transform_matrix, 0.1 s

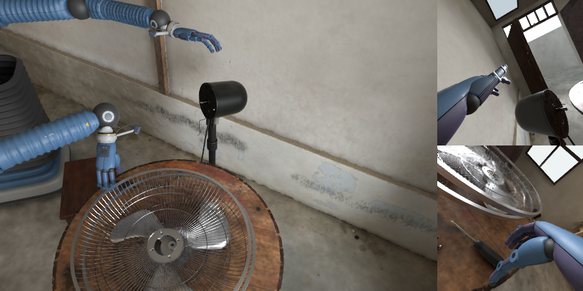R 649 -748 720, 3 -1 -100, -33 -95 0, 65, tips 15 -3 142, 23 77 142, 6 77 142, -10 79 138. L 1034 -393 940, 25 -64 -72, -71 39 -59, 0, tips 62 -120 84, 33 -128 136, -18 -139 134, -20 -125 135. Camera 765 -1476 1616, 23 65 -73, 96 -29 5
right matrix: 0.945 -0.326 0.034 0.649 -0.326 -0.945 -0.012 -0.748 0.036 0.001 -0.999 0.720; gripper: 0.065; thumb: 0.015 -0.003 0.142; index: 0.023 0.077 0.142; middle: 0.006 0.077 0.142; ring: -0.010 0.079 0.138
left matrix: -0.662 -0.706 0.252 1.034 -0.660 0.389 -0.643 -0.393 0.356 -0.592 -0.723 0.940; gripper: 0.000; thumb: 0.062 -0.120 0.084; index: 0.033 -0.128 0.136; middle: -0.018 -0.139 0.134; ring: -0.020 -0.125 0.135

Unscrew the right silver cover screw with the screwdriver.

right matrix: 0.944 -0.327 0.034 0.649 -0.327 -0.945 -0.013 -0.748 0.036 0.001 -0.999 0.707; gripper: 0.053; thumb: 0.015 0.006 0.143; index: 0.023 0.073 0.142; middle: 0.006 0.074 0.142; ring: -0.010 0.075 0.138
left matrix: -0.662 -0.706 0.252 1.034 -0.660 0.389 -0.643 -0.393 0.356 -0.591 -0.723 0.939; thumb: 0.062 -0.121 0.084; index: 0.033 -0.127 0.137; middle: -0.020 -0.136 0.135; ring: -0.018 -0.126 0.135
